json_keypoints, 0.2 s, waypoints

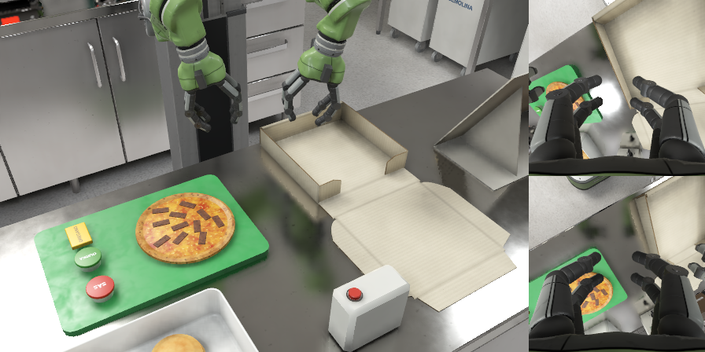R 507 -237 161, 11 24 -97, 40 88 26, 43, tips 19 -29 147, 18 30 146, -18 29 146, -18 -29 147. L 584 -72 161, -11 -23 -97, 40 88 -26, 43, tips 18 29 146, 18 -29 146, -18 -29 146, -18 29 147. Base. Camera 1381 -633 780, -67 39 -63, 50 87 0
{"right": {"points": [493.6, -265.6, 276.8, 494.2, -264.8, 152.7, 519.5, -209.6, 169.2], "thumb": [18.6, -29.4, 146.6], "index": [18.4, 29.6, 146.2], "middle": [-18.4, 29.4, 146.4], "ring": [-18.4, -29.3, 146.5]}, "left": {"points": [597.0, -44.5, 276.9, 596.3, -44.6, 152.9, 571.1, -99.5, 168.8], "thumb": [18.5, 29.4, 146.5], "index": [18.4, -29.1, 146.4], "middle": [-18.4, -29.2, 146.4], "ring": [-18.4, 29.3, 146.5]}, "base": [0.0, 0.0, 0.000]}

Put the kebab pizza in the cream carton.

{"right": {"points": [493.8, -265.8, 254.6, 493.7, -265.2, 130.5, 519.3, -209.6, 146.9], "thumb": [18.6, -29.6, 146.1], "index": [18.4, 29.9, 146.3], "middle": [-18.4, 29.8, 146.4], "ring": [-18.4, -29.8, 146.6]}, "left": {"points": [596.9, -44.6, 255.0, 596.0, -44.8, 131.1, 571.0, -99.5, 147.0], "thumb": [18.5, 29.1, 146.7], "index": [18.4, -29.4, 147.1], "middle": [-18.4, -29.5, 147.1], "ring": [-18.4, 29.5, 147.2]}, "base": [0.0, 0.3, 0.000]}
